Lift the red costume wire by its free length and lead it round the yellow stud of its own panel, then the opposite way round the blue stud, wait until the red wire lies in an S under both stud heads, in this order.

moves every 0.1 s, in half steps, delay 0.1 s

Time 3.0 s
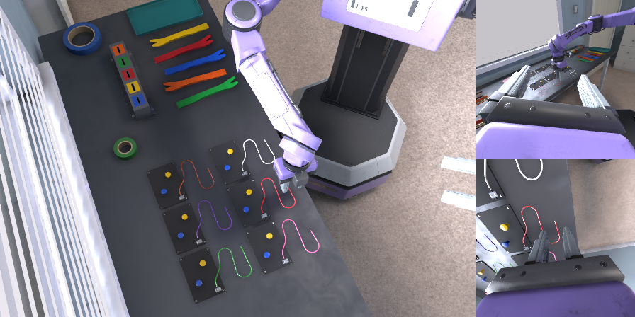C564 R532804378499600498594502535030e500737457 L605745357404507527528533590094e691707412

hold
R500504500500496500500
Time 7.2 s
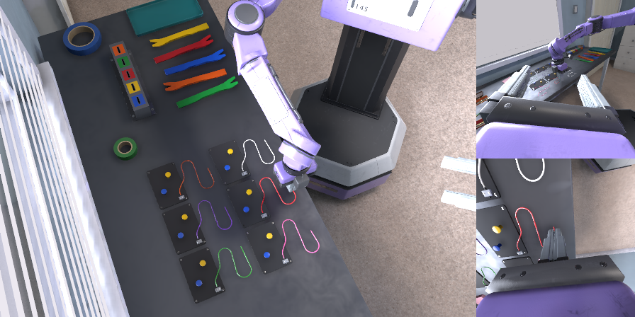C564 R532807379500600500592500540000e501738456 L605745357404507527528533590094e691707412

R450484588470500509500e383480603
R435484607458498510500e372486634 Le502502500
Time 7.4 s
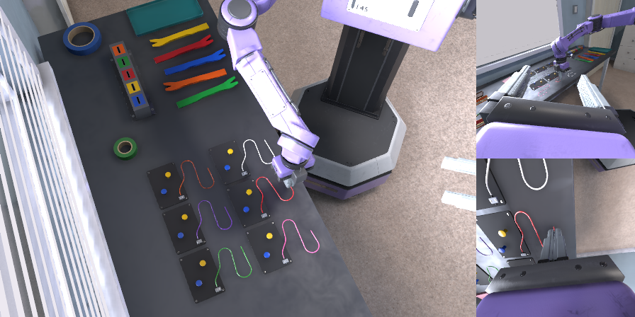C564 R530806383498600495592504540000e497737459 L606745357404507527528532590094e691707412

R419484611451492516500e377492659 Le502502500
R409486608447484520500e392502673 Le502500500
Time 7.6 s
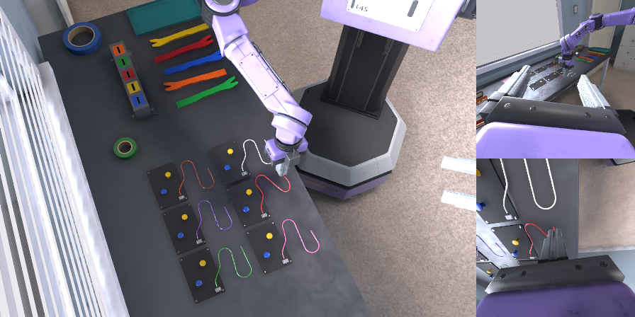C564 R524805392495598483591512539000e487736468 L605745357404507527528533590094e691707412

R399488600449474528500e414510680
R394490591454464534500e434514683
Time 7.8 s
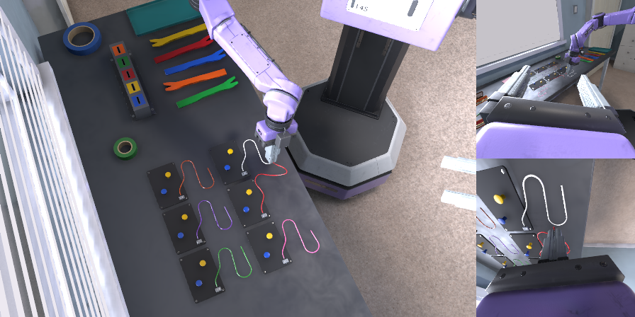C564 R517804400490595469589522541001e478735481 L605745357404507527528533590094e691707412

R384488583468456543500
R377486573482450549500
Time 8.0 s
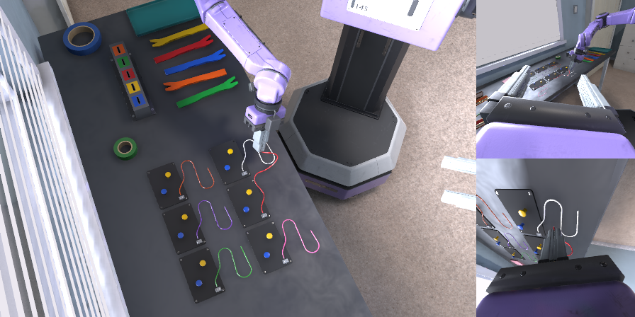C564 R509803407485589456582536545001e472736496 L605745357404507527528533590094e691707412

R366482550500448552500
R361478524512446553500
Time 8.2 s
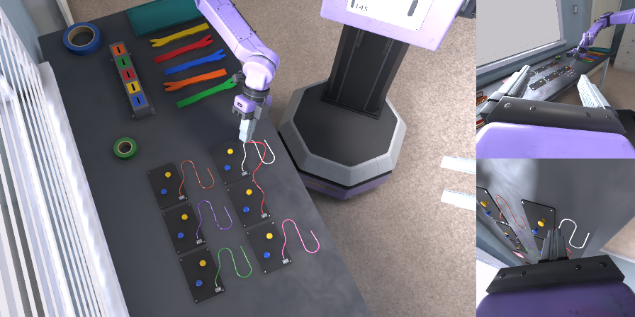C564 R499802413480584450569548553001e470737509 L605745357404507527528533590094e691707412

R361476484518446553500
R368476450520444553500
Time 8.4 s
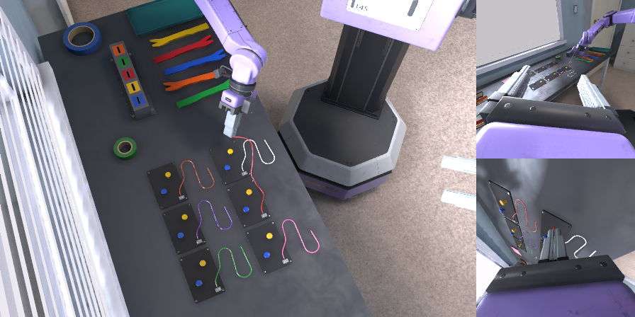C564 R489800415476583449554555564001e469736517 L605745357404507527528533590094e691707412

R381474419518442551500
R396474399516442549500e503494432
